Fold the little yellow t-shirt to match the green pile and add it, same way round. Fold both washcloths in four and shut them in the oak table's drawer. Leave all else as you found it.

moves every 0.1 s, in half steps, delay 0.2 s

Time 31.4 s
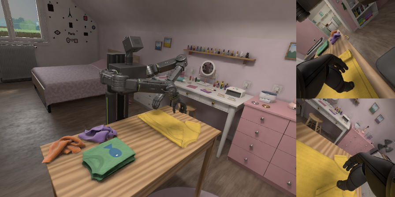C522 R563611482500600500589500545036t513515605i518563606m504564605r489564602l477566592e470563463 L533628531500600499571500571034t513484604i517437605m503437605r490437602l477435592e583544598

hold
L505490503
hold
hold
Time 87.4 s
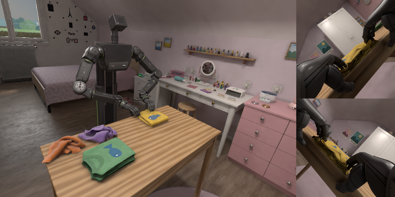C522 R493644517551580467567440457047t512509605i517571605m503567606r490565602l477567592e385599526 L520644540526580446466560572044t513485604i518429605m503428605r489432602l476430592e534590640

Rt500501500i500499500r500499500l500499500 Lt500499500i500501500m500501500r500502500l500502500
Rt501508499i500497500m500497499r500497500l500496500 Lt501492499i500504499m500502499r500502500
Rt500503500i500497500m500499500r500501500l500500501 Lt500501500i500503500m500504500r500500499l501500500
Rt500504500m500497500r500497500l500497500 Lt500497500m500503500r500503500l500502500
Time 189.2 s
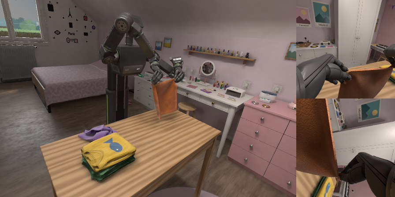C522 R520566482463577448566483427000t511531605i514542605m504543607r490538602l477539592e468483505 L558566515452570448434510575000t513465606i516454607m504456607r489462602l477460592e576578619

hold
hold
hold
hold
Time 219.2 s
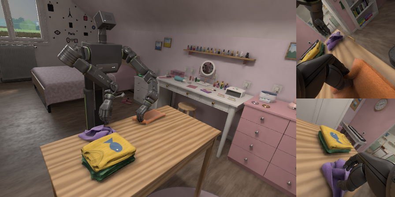C522 R454621459507599490477492403036t512515604i517563605m504563606r489564602l477566592e402532466 L501640495500600500575500566006t513478605i518459605m503459606r489461603l477460592e516581581

hold
Lm501505497
hold
Lt501480494
L499500504
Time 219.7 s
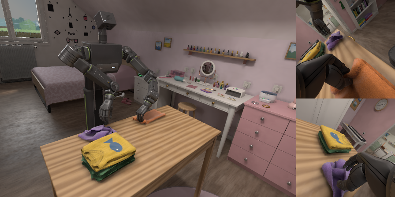C522 R454621459507599490477491403036t512515604i517563605m504563606r489564602l477566592e402532466 L501640495500600500575499566004t513475605i521460605m504458605r489461603l477461592e516581581

L502494506
L502484506
L504476507
L504470507m500506497
L506470509
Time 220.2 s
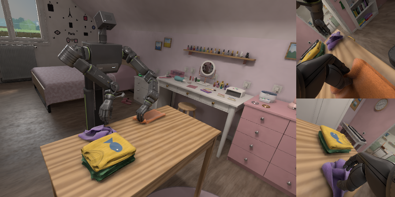C522 R454621459507599490477492403036t512515604i517563605m504563606r489564602l477566592e402532466 L501639495500600501575499566004t513475605i521460605m504458605r489461603l477461592e517581581

L504472507
L503476505e511486501
L501482504
hold
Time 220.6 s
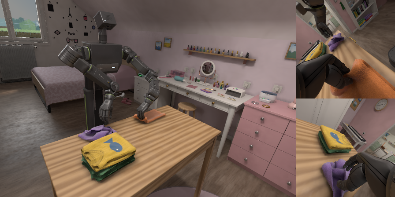C522 R454621459507599490477491403036t512515604i517563605m504563606r489564602l477566592e402532466 L502635496500600500575500566004t513475605i521460605m504458605r489461603l477461592e519579583

hold
hold
hold
L504490507499502502500
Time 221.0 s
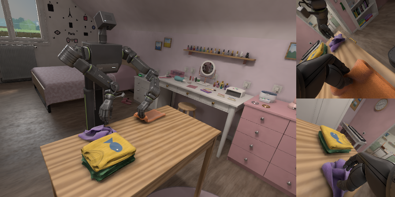C522 R454621459507599490477491403036t512515604i517563605m504563606r489564602l477566592e402532466 L503633497500600500575500566004t513475605i521460605m504458605r489461603l477461592e520578583

L509482512497502503500
L515472519495500505500
L518468522493500506500
L524466527493500506500
L526466528494500508500
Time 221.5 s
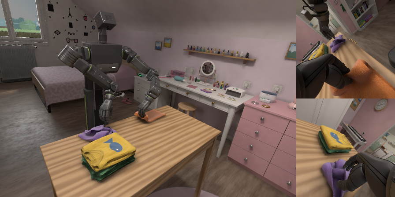C522 R454621459507599490477492403036t512515604i517563605m504563606r489564602l477566592e402532466 L504631498499600499575501566004t513475605i521460605m504458605r489461603l477461592e521577585

L532468533492500508500
L533472537490500511500
L536476540489500511500
L541478543489500513500
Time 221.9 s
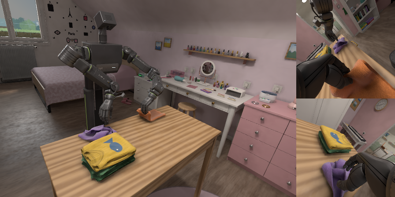C522 R454621459507599490477491403036t512515604i517563605m504563606r489564602l477566592e402532466 L508626502495600496575507566004t513475605i521460605m504457606r489461603l477461592e524576591

L544482546489500513500
L544488546489500513500
L544498546487500514500
L544506546487500514500
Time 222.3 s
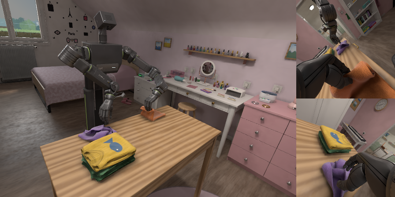C522 R454621459507599490477491403036t512515604i517563605m504563606r489564602l477566592e402532466 L514622508488599490574516565004t513475605i521460605m504457606r489461603l477461592e525576598

L542514547487500514500e498506532
L541520545487500514500
L538528542489500513500
L535530538489500513500
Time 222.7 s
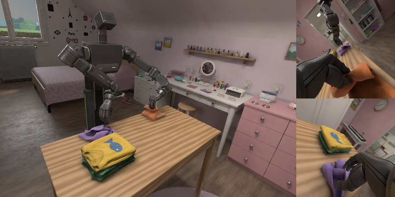C522 R454621459507599490477491403036t512515604i517563605m504563606r489564602l477566592e402532466 L521622515481597483572526564003t513474605i521460605m504457606r489461603l477461592e525577605

L530532533490500511500
L527534530490500509500
L522536527492500508500
L521536525493500506500
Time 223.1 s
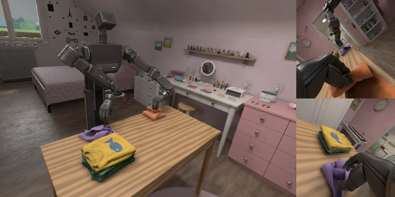C522 R454621459506599490477491403036t512515604i517563605m504563606r489564602l477566592e402532466 L527627521474594477570535562003t513474605i521460605m504457606r489461603l477461592e524579608

L516534521495500505500
L513530517495500505500
L507520511
hold
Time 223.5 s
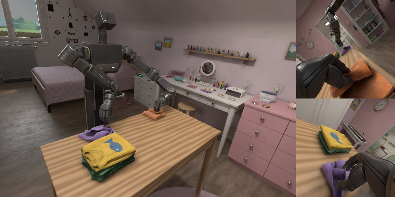C522 R454621459506599490477491403036t512515604i517563605m504563606r489564602l477566592e402532466 L531633524470592473569540561003t512474605i521460605m504457606r489461603l477461592e523582607

hold
hold
hold
L499500502503500495500t502483495i496508497m499505498r500498500l499498500
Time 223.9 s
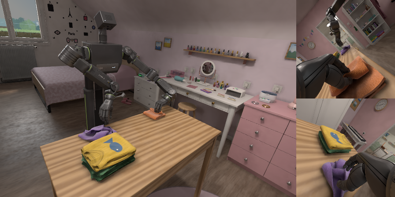C522 R454621459506599490477491403036t512515604i517563605m504563606r489564602l477566592e402532466 L532635526468591472568543560003t512474605i521460605m504457606r489461603l477461592e522583606

L499500502506500492500t501493498i497497500m499495500r500493500l498491501
L501500502508500490500t500505500i498485501m499484501r499481500l498482501
L501498504510500489500t501509500i499481501m500480501r499480500l500479500
L503498503511500489500t501511500i499486499m500485499r500486500
L503498505513500486500t501507500i499489499m500493499r501492499
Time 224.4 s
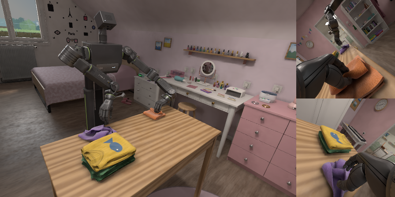C522 R454621459506599490477491403036t512515604i517563605m504563606r489564602l477566592e402532466 L532636526471592474569539561008t512474604i519455606m503452606r489455603l475453593e522582607

L504498507512500484500i499495499m500499499l501496499
L506498509514500484500i500497500
L507498511514500484500
L509500512516500483500t500499500
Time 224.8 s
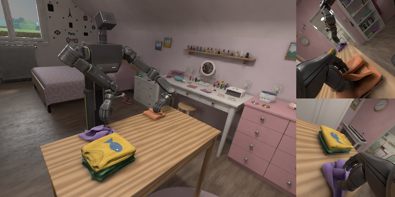C522 R454621459506599490477491403036t512515604i517563605m504563606r489564602l477566592e402532466 L533636527478595480571530563033t513483605i518439605m503438606r489439602l476438592e523580608

L511498511516500481500
L512500513514500484500e513480501
L512498515513500486500
L515498517510500489500
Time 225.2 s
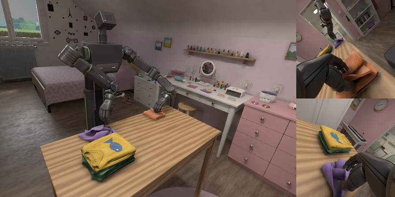C522 R454621459506599490477491403036t512515604i517563605m504563606r489564602l477566592e402532466 L535636528486598488574518565033t513483605i518438605m503438606r490438602l477436592e525578609

L517498516506500492500
L519500518505500495500
L522500519505500495500
L522500521505500495500
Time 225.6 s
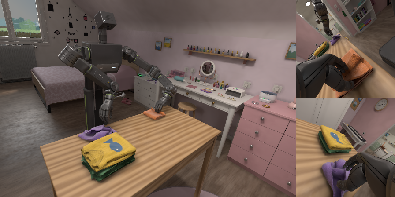C522 R454621459506599490477491403036t512515604i517563605m504563606r489564602l477566592e402532466 L538636531493600494575509566032t513483605i518438605m503438606r490438602l477436592e526575610

L521498523505500495500
L521498523505500495500
L521498523505500495500
L521500523505500495500
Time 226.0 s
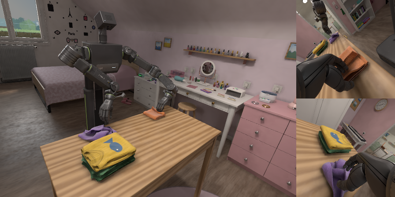C522 R454621459506599490477491403036t512515604i517563605m504563606r489564602l477566592e402532466 L541636534496600496575506566032t513483605i518438605m503438606r490438602l477436592e527574611

L521500523505500495500
L518498522
L517492524501498498500
L515484525498496501500
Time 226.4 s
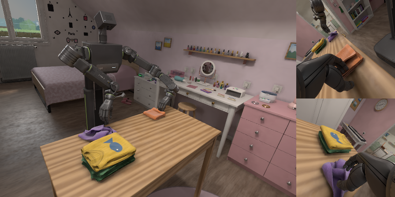C522 R454621459506599490477491403036t512515604i517563605m504563606r489564602l477566592e402532466 L545637538499600499575502566032t513483605i518438605m503438606r490438602l477436592e527573612

L513476524497494503500
L510468520497492505500
L504464514498488507500
L496458509500482508500
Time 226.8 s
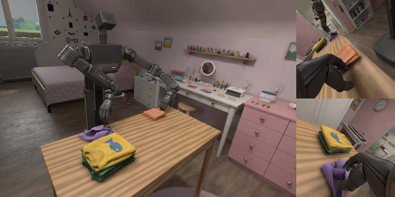C522 R454621459506599490477491403036t512515604i517563605m504563606r489564602l477566592e402532466 L548635541499600499574502567032t513483605i518438605m503438606r490438602l477436592e528572615

L489452507501476510500
L484446509501474512500
L478438510502474514500
L476436513501476512500
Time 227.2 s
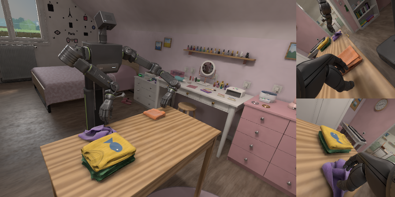C522 R454621459506599490477491403036t512515604i517563605m504563606r489564602l477566592e402532466 L548629543495600498568505573032t513483605i518438605m503438606r490438602l477436592e528570619

L480452510503482510500
Le502482516
L492488502
hold
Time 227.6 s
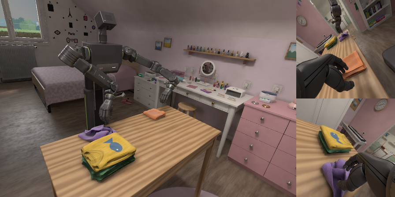C522 R454621459506599490477491403036t512515604i517563605m504563606r489564602l477566592e402532466 L545620545489599498557508582032t513483605i518438605m503438606r490438602l477436592e529566626

hold
hold
B501496500
B505484500
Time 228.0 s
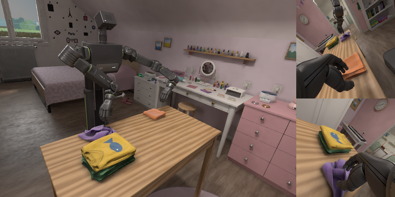C522 R454621459506599490477491403036t512515604i517563605m504563606r489564602l477566592e402532466 L545619545488599498555508583032t513483605i518438605m503438606r490438602l477436592e529565627

B511469500
B515457500
B515455499
B513461499
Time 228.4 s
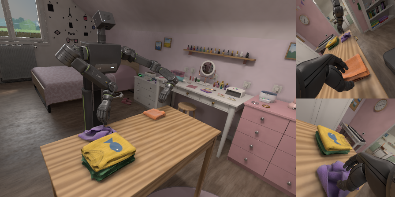C522 R451620453506599489477491403036t512515604i517563605m504563606r489564602l477566592e399532460 L541619538487599498555509583032t513483605i518438605m503438606r490438602l477436592e526565621

B508476500
hold
hold
hold
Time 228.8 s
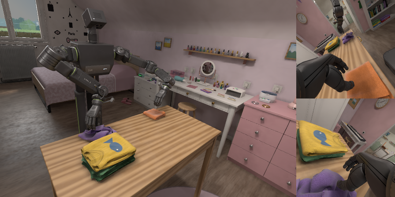C522 R441622437507599490476492403036t512515604i517563605m504563606r489564602l477566592e391532446 L532618523488599499555507583032t513483605i518438605m503438606r490438602l477436592e518565607

hold
hold
hold
hold
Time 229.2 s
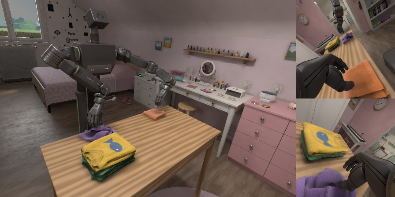C522 R443621440506599489477491403036t512515604i517563605m504563606r489564602l477566592e391532446 L534619526488599498555509583032t513483605i518438605m503438606r490438602l477436592e518565607

hold
R494492500499496498500t500502500i500498500m500497500r500498500l500499500 L488494493496502501500t500498500i500502500m500503500r500502500l500502500
R488486493500492494500t500505500i500496500m500494500r500495500l500496500 L474490480494504502500t500497500i500501500m500501500l500503500
R480480489499488490500i500496500 L458486466493506504500t500491498i500504499m500503499r500502500
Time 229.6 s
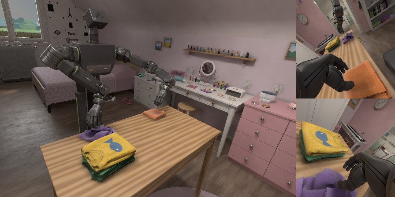C522 R443621439506599490477491403035t512515604i517563605m504563606r489564602l477566592e391532446 L533618525488599498555508583032t513483605i518438605m503438606r490438602l477436592e518565607

R477476485499484488500t500502500i500498500m500499500r500496500l500495500 L450484460491508505500t499499500i500501500m500501500
R475472486499482488500t500505499i500498500m500499499 L445484457489508505500t500494499i500503500m500503499
R474470486499480488500t500501500m500499500l500499500 L440484454485508506500t500503501i500500501m500501500
R473468484500480485500t500503500m500498500l500499500e419488491 L435484449485510506500i500501500
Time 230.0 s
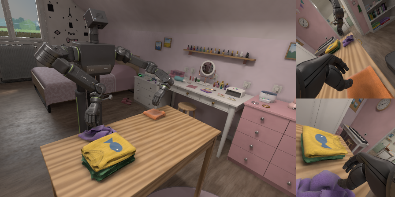C522 R441618438512599490483492402027t513519604i517559605m504559606r489559602l477561592e385530445 L527617520486599495558513581024t513478604i518441605m503441605r490440602l477439592e518566606

R471468483500478484500t501508498i500496499m500497499e405502493 L431484444483510507500
R470466481499476482500t500501500i500499500m500499500e387516495 L426484441483512507500
R468466482499474482500t500498500m500501500e380522501 L423486438483512507500
R466464480499474482500e374528509 L418488435481512507500
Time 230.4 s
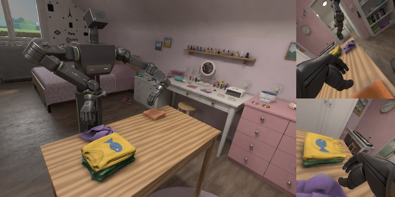C522 R437613435520598492493493400019t513525603i517557605m504556605r489558602l477560592e373528444 L518614512482598488561521576025t513480605i518442605m503442605r490441602l477439592e517568603

R466466480499474482500e378526516 L418490435481512507500
R465468478499472480500e374534526 L416494434480512510500
R465468478500470477500e381532534 L415496432480514510500
R463470477506470476500e379532543 L412498426480514512500
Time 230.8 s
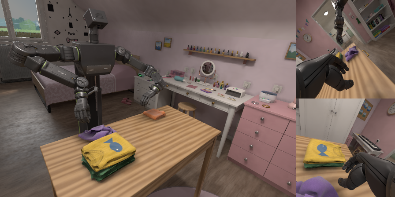C522 R432608432531595495507493401023t513521604i517557605m504558605r489558602l477559592e354531445 L505613501477595480565530569025t513480605i518442605m503442605r490441602l477439592e516573597

R461470477509470473500e384530548 L409502425480514512500
R461470477513468472500e395526555 L404504422481512513500
R458470476514468469500e407522556 L404508420481512513500
R460472476516468469500e425518551 L402512421481512515500
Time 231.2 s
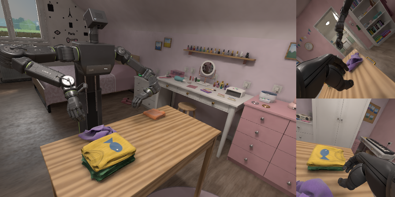C522 R427603429543590504522494403024t513521604i517557605m504558605r489558602l477559592e335536451 L491613489470591472568541560025t513480605i518442605m503442605r490441602l477439592e513578588

R461472477516468469500 L406514422481512513500
R465476478515470471500 L413514430481512513500
R470476481513472472500 L423514438483510513500e453530434
R476480482512474474500 L432514446485510512500
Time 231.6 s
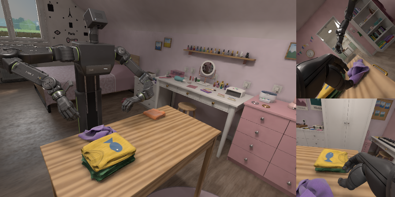C522 R421599426554581521539498408024t513521604i517557605m504558605r489558602l477559592e322540459 L475614476460585466568552551025t513480605i518442605m503442605r490441602l477439592e507585576

R479482483510478477500 L442516454484508510500
R483486484508478477500 L447516458486508510500
R486488487509480479500 L452518461486508510500
R489486490509480481500 L455520463488508509500
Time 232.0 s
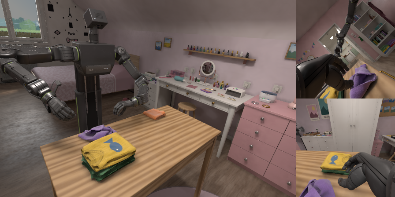C522 R417596423561572535551498414024t513521604i517557605m504558605r489558602l477559592e318540463 L464617467453579461567561543025t513480605i518442605m503442605r490441602l477439592e500590566

R492488492510482485500 L458524466489506507500
R494488493509486487500 L461528469493506506500
R495490495510488491500 L466530474495504503500
R495492497508490492500 L471532477495504503500
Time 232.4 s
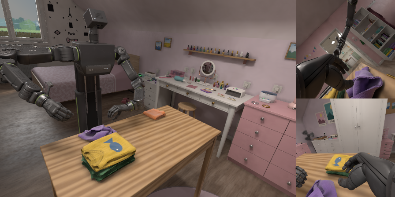C522 R415595421563564545559498420024t513521604i517557605m504558605r489558602l477559592e318541462 L457620461447574459565567536025t513480605i518442605m503442605r490441602l477439592e492593559

R496494499507490494500 L474532482495504503500
R496496499507492494500 L479532485495502503500
R498496501505494497500 L482528488497502503500
R498498501505494497500 L487526491497502503500
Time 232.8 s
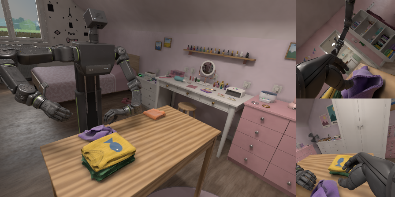C522 R414594420563559551564499423024t513521604i517557605m504558605r489558602l477559592e320541461 L452625457444572458565569532025t513480605i518442605m503442605r490441602l477439592e486594553

L493518496
L496510499
hold
hold
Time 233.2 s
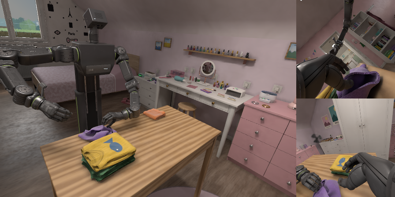C522 R414594420562556554566500425024t513521604i517557605m504558605r489558602l477559592e321541460 L450629455443570458564571530025t513480605i518442605m503442605r490441602l477439592e481594548

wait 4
R501496504 L501496504
hold
hold
R501498504 L501498504
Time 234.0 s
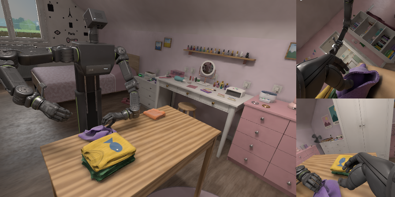C522 R414594420562556555566500425024t513521604i517557605m504558605r489558602l477559592e321542460 L450630455443570457564571530025t513480605i518442605m503442605r490441602l477439592e481594548

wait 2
L494500502
L487500497
L479500493
L475500490
L472500489
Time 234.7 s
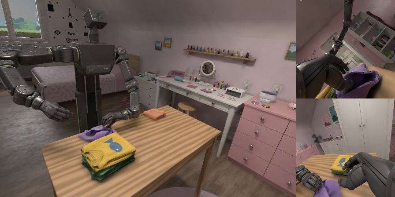C522 R414593420562556555566500425024t513521604i517557605m504558605r489558602l477559592e321542460 L450630455443570457564571530025t513480605i518442605m503442605r490441602l477439592e481594548

L472500489
L475500490e491492484
L477500492e496490485
hold
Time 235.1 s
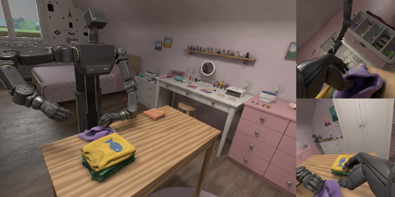C522 R414594420562556555566500425024t513521604i517557605m504558605r489558602l477559592e321542460 L445630453443570457564571530025t513480605i518442605m503442605r490441602l477439592e478594546

hold
hold
L499498502
hold
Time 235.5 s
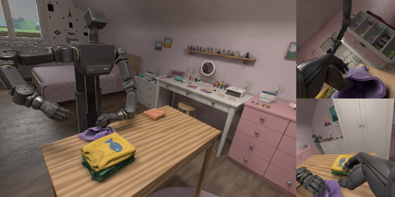C522 R414594420562556555566500425024t513521604i517557605m504558605r489558602l477559592e321542460 L443630451443570457564571530025t513480605i518442605m503442605r490441602l477439592e478593545

hold
Lt500495500i500504500m500505500r500504500l500505500
hold
Lt500495500i500504500r500504500l500505500
Lt500495500i500504500m500505500r500504500l500505500
Lt500495500i500504500m500505500r500504500l500505500
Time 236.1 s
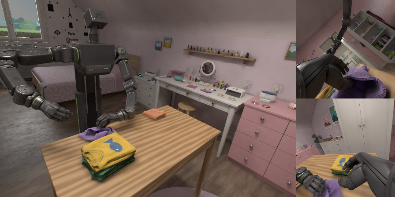C522 R414594420562556555566500425024t513521604i517557605m504558605r489558602l477559592e321542460 L442630451443570457564571530020t513477605i518444605m503445605r490443602l477442592e478593544

Lt500495500i500504500r500504500l500505500
Lt500495500i500504500m500505500r500504500l500505500
Lt500495500i500504500m500505500r500504500l500505500
Lt499494500i500505500m500505500r500504500l500505500
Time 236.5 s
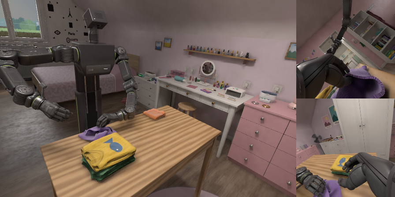C522 R414594420562556555566500425024t513521604i517557605m504558605r489558602l477559592e321542460 L442630451443570457564571530009t513472605i518449605m503450605r490448602l477448592e478593544

Lt500494500i500505500m500506500r500504500l500505500
Lt500492499i500506500m500506499r500504500l500505500
Li500506500m501508499r500504500l500505500
Lt500495498i500508498m501508498r500504500l501505500
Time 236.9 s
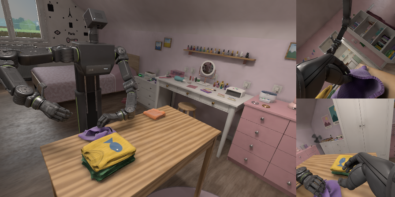C522 R414594420562556555566500425024t513521604i517557605m504558605r489558602l477559592e321542460 L442630451443570457564571530004t513469606i518452606m503454606r490452602l476454592e478593544

Lt500493498m501504498r500505500
Lt501484496i499506498m501506497r500506500
Lt501476493i499507497m501507496
Lt502472491i498509497m501509496
